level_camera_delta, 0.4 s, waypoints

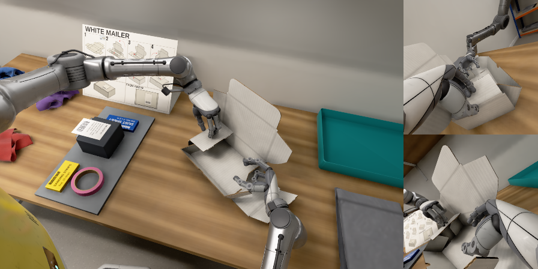R 154 684 440, -76 29 57, 56 -14 82, 49, tips 13 18 134, 25 83 135, 7 84 135, -12 44 71. L 41 656 587, 15 97 -16, -68 22 70, 26, tips 15 -27 134, 26 -71 136, 7 -67 135, -11 -44 69. Base. Camera 754, 2 76 65, 100 -3 0

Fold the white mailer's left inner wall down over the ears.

R503500494476494520499t500501500i500499500m498499500r501500500 L488468504505500504502t500499500i500498499m500493500r500500503 B500500500
